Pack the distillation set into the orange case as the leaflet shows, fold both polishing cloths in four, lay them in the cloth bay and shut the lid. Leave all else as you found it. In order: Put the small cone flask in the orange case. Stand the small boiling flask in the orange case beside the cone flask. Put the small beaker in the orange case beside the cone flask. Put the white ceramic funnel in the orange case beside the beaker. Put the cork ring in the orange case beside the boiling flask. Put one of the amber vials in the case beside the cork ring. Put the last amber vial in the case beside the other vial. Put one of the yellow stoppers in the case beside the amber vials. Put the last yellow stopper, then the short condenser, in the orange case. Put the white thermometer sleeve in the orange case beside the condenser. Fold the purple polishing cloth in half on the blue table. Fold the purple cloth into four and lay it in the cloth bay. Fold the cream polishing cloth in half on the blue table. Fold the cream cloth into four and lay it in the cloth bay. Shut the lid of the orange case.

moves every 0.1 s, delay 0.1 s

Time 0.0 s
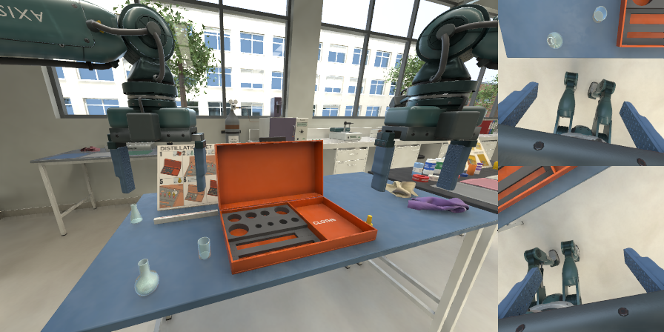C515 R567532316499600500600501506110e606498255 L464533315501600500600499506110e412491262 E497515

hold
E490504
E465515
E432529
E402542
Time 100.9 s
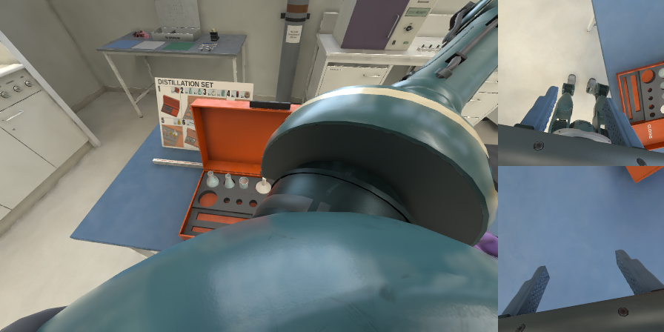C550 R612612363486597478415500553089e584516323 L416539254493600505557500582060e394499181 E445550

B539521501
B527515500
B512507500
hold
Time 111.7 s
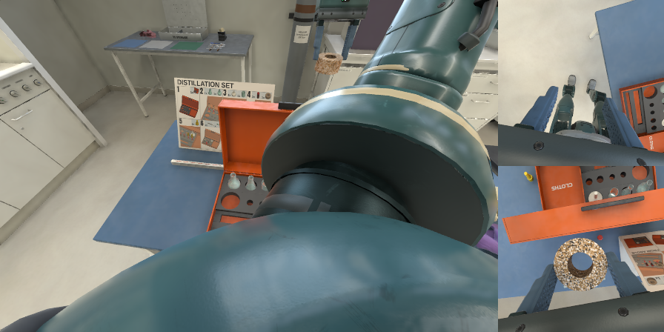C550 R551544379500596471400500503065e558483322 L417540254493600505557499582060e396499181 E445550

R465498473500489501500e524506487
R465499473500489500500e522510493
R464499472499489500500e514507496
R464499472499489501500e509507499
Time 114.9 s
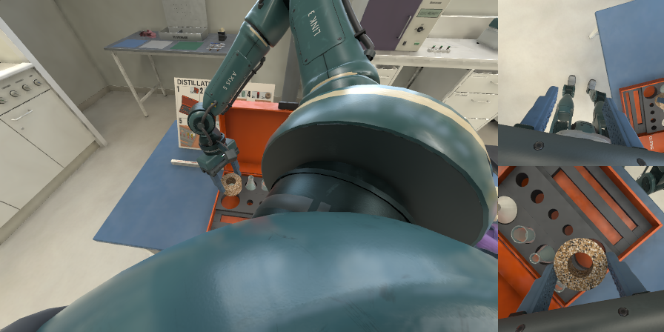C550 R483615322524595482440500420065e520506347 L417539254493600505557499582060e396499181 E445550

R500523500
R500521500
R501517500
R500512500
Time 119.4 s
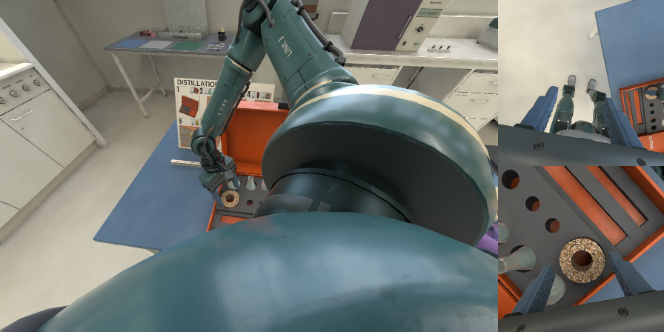C550 R480628320523596482440500420073e508516349 L417540254493600505557499582060e395500181 E445550

R501471500e518483497
R503468501e523482497
R505464501
R507461502
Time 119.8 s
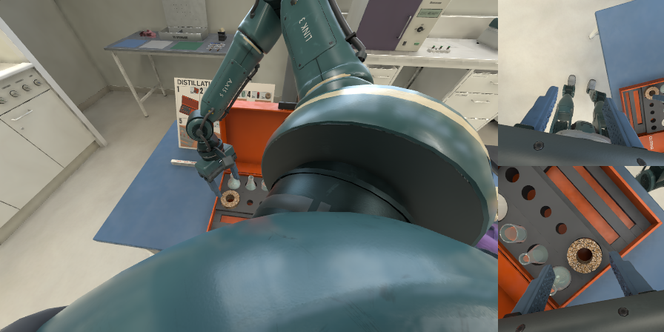C550 R481615321523596482440499420073e516509348 L417539254493600505557499582060e396499181 E445550

R509458502
R510456503500501500500
R510455504500502500495
R509456505500505499500
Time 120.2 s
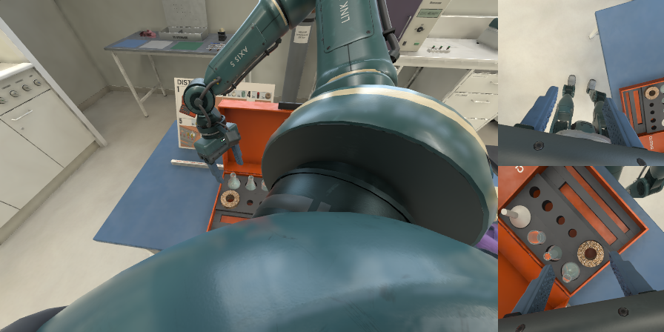C550 R485597322522596482439499421073e531501345 L417540254493600505557499582060e395499181 E445550

R508456506501508499495
R508456506501510500500
R508456506500510500495e531497489
R508456507500510500500e527498489
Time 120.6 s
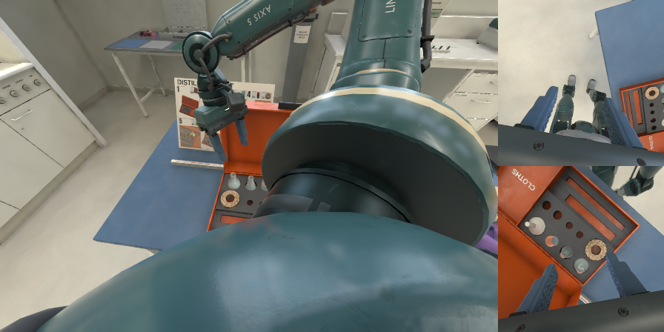C550 R489578324520596481430500428061e546497340 L417540254493600505557499582060e396499181 E445550

R508456508501509499495e523497488
R510458510501510499500e522498488
R514462514501511500495e522500488
R519470522501512500500e524506491
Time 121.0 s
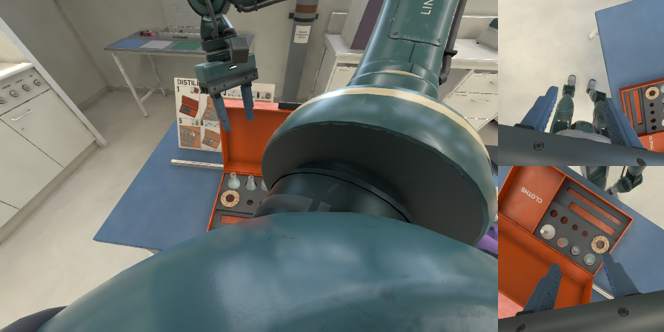C550 R493559328517596479421500439051e557496335 L417540254493600505557499582060e396500181 E445550

R523480529501513500495e523512494
R526490534501513500500
R527498536501512499500
R528501537501511499500e513501490
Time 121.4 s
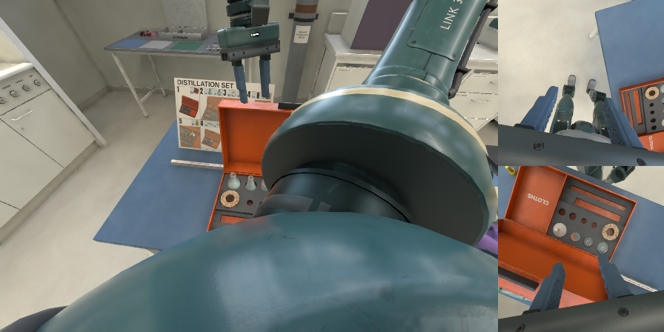C550 R503552340511597477411500455045e567501332 L417540254493600505557499582060e395499181 E445550

R528501537501511499500e510495488
R528500537502512500500e509498491
R527501537502512500500
R527501537502511500500
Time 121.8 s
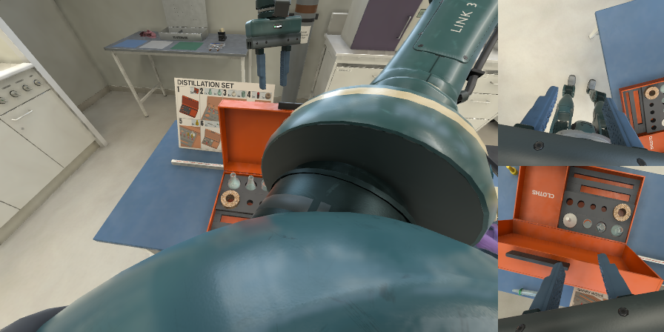C550 R514552356507597477404500471045e573502329 L417540254493600505557499582060e395500181 E445550

R527501536501511499500e499496498
R528501537501512499500e495491498
R528500537502512499500e494495501
R527500537502511500500
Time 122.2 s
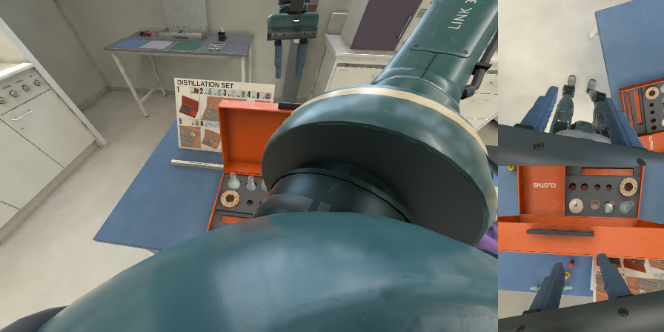C550 R525552372503597477401500488045e573501328 L417540254493600505557499582060e395499181 E445550

R527502536501512500500
R526506535501513500500
R525511533502512500500
R520523527502508500500
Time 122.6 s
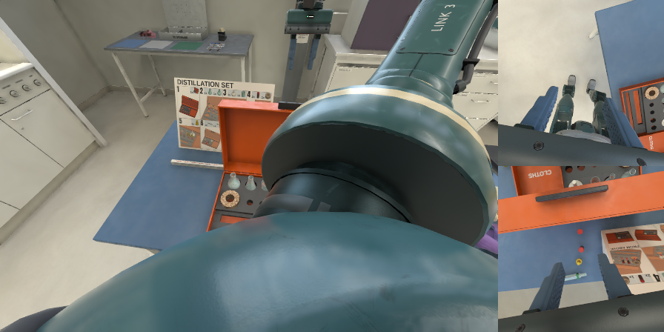C550 R536553387498597478400499506045e570503331 L417539254493600505557499582060e395499181 E445550

R514535519501504499500
R507542510
R503545504
R501546501
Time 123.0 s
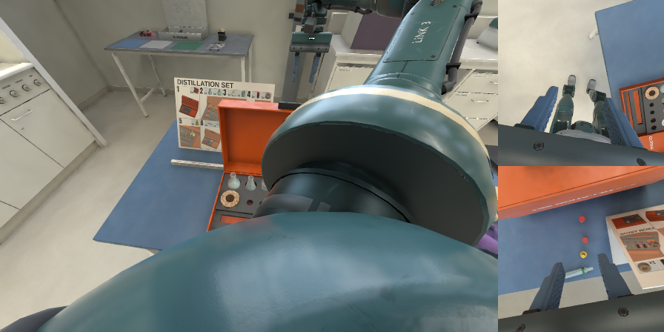C550 R542568394497598479401500512045e570510336 L417539254493600505557499582060e396499181 E445550

R501545501
R501546501
R500546501
R500544500
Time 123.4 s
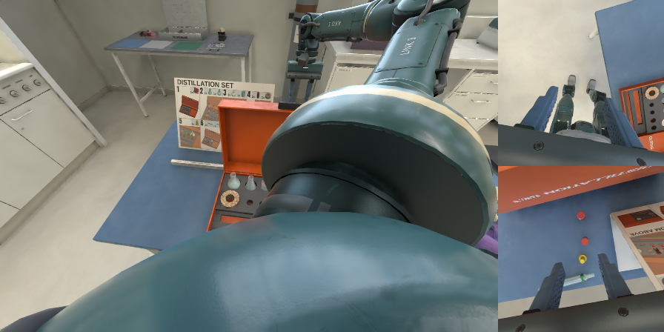C550 R542588395497598479401500512045e571517338 L417539254493600505557499582060e395499181 E445550

R500541499
R500538499
R499536499
R499534499
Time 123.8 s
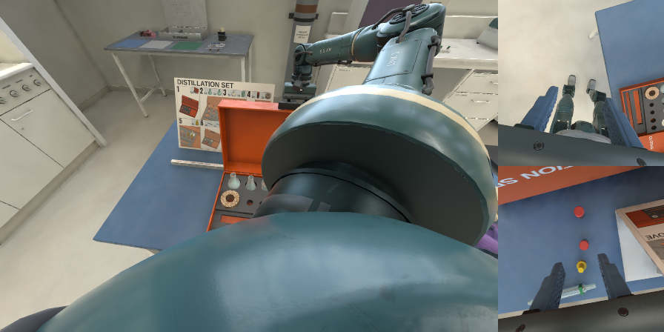C550 R542605395497598479401500512045e570525341 L417539254493600505557499582060e395499181 E445550

R499533498
R499526498
R499518499
R500508500
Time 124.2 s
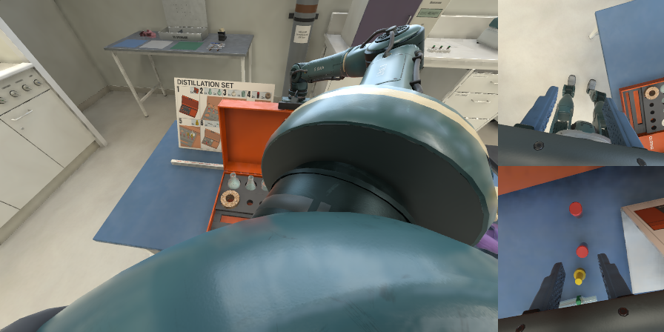C550 R541617394497598479401500512045e569532342 L417539254493600505557499582060e395499181 E445550

R500503500
hold
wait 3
Re497494501
hold
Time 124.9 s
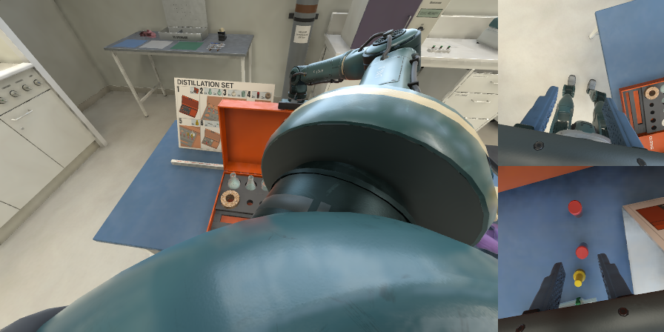C550 R541619394497598479401500512045e569533343 L417539254493600505557499582060e396499181 E445550

Re493489503
R500500500
Re491487503
Re490487503
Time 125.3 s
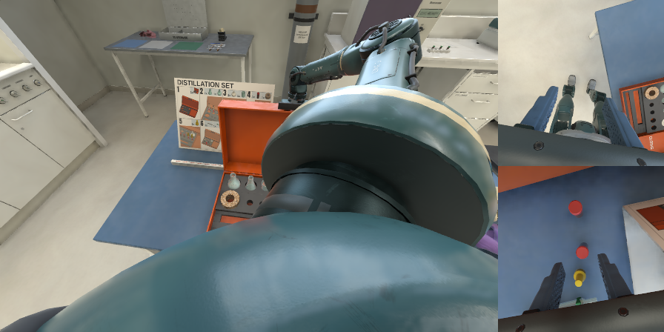C550 R541619394498598479401500512045e567530344 L417540254493600505557499582060e395499181 E445550

R500499500e488486504
Re487486504
Re486488505
Re489492504
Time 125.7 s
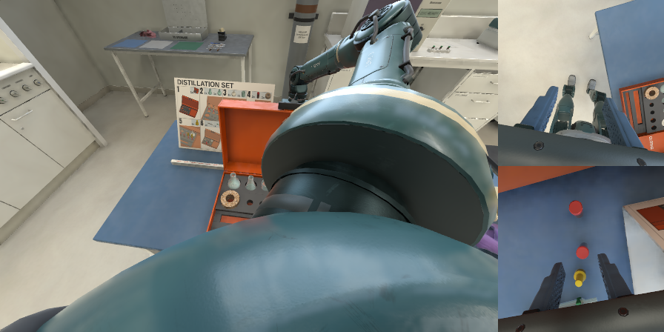C550 R541619394497598479401500512045e562524345 L417539254493600505557499582060e396499181 E445550

hold
hold
R501501500500499500497
R500505499
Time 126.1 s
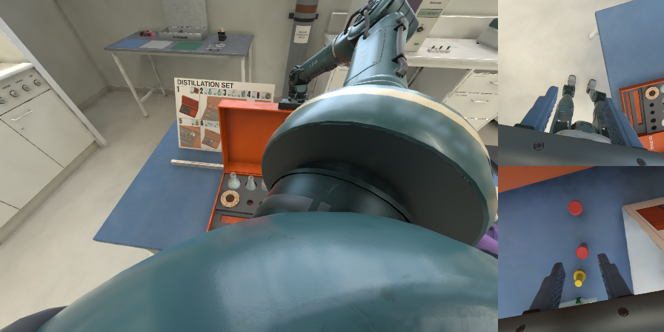C550 R541619394497598479401500512045e559522346 L417540254493600505557499582060e395499181 E445550

R500510498500500500497
R499516498
R499520497
R500523497
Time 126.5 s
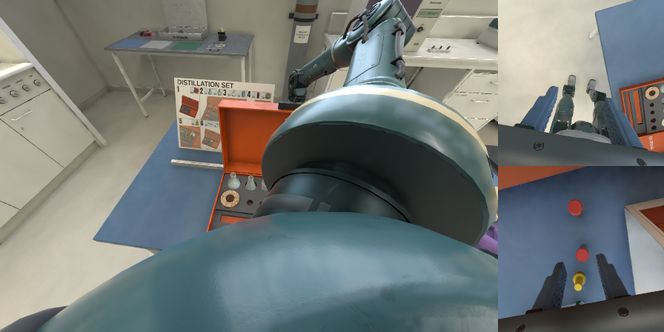C550 R541623393497598479401500511041e559525347 L417540254493600505557499582060e395499181 E445550

R499522497501500500497
R499517497
R499512498
R500506500
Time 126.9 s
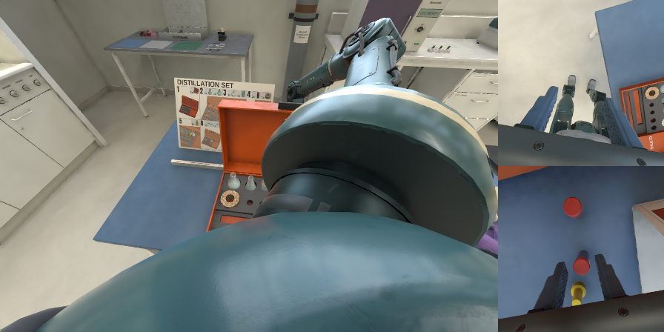C550 R541632392498598479401500511038e561531347 L417539254493600505557499582060e395499181 E445550

hold
hold
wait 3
R499500500
hold
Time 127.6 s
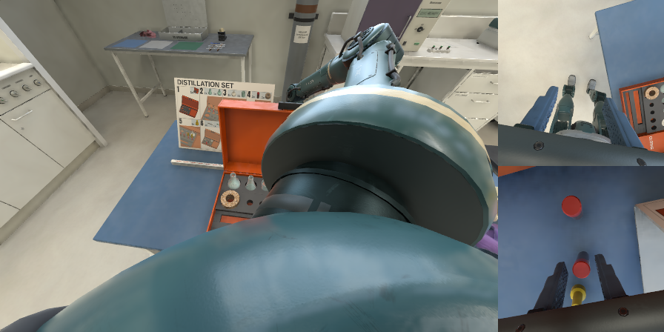C550 R541633392497598480401500512038e561533347 L417540254493600505557499582060e395499181 E445550

hold
hold
R500500500500500500496
hold
hold
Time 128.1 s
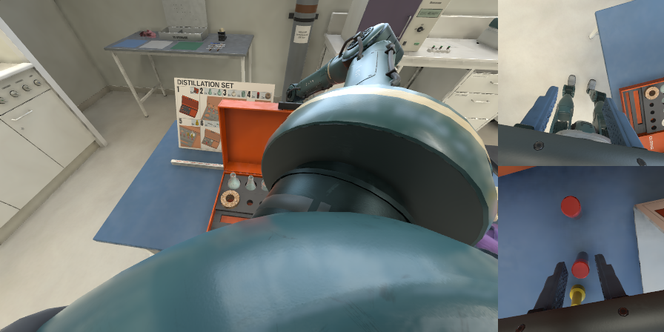C550 R540633392497598480401500512034e561533347 L417540254493600505557499582060e395499181 E445550

R500500500500500500496
hold
R500500500500500500496
hold
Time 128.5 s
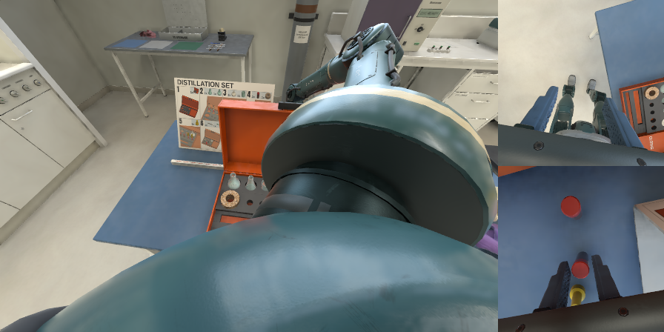C550 R540633392497598480401500512026e561533347 L417540254493600505557499582060e395499181 E445550

R500500500500500500496
hold
R500500500500500500496
hold
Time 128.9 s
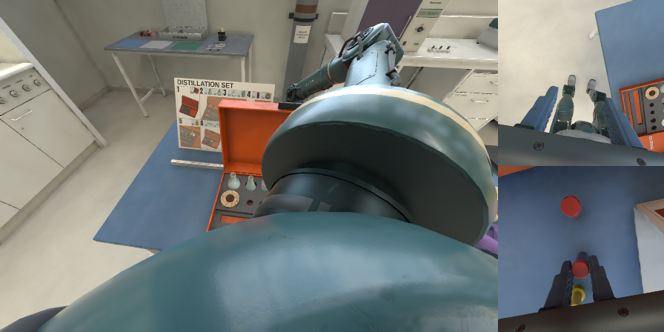C550 R540633392497598480401500512021e561533347 L417540254493600505557499582060e395499181 E445550

hold
R500500500500500500496
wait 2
R500498500
R500495500
R500491501
R500489501
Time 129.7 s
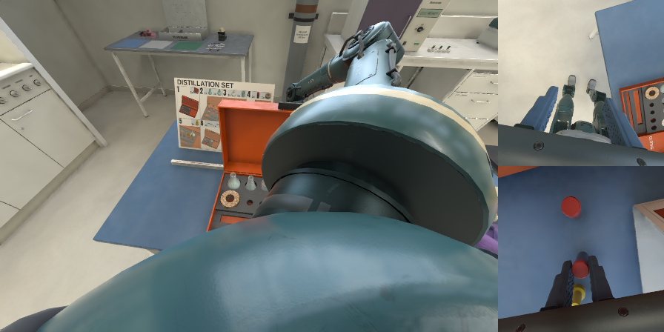C550 R540632392497598480401500512020e561532347 L417540254493600505557499582060e395499181 E445550

R500488501
R500488500
R501484500
R501479501
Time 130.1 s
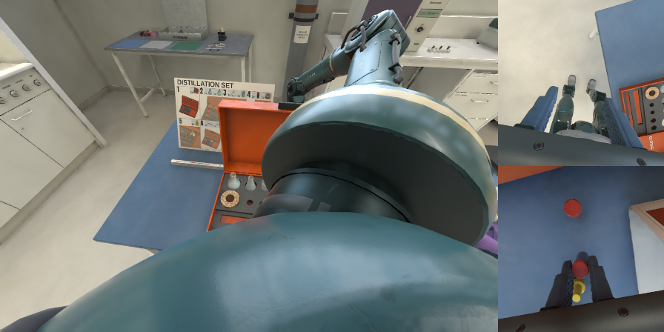C550 R540627392497598480401500512020e560527347 L417540254493600505557499582060e395499181 E445550

R501472502
R501468502
R501465502
R501465502
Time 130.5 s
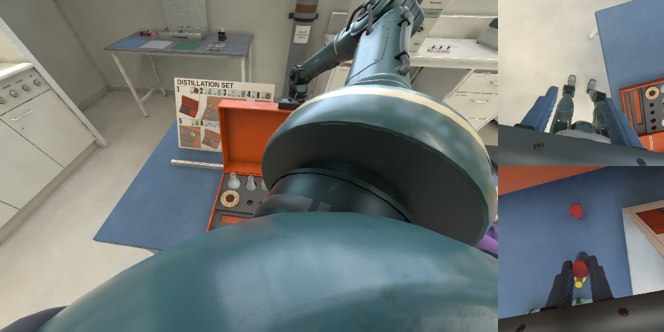C550 R541616393497598480401500511020e559519345 L417540254493600505557499582060e395499181 E445550

R501465502499500500500
R501466502
R502465502
R501464500
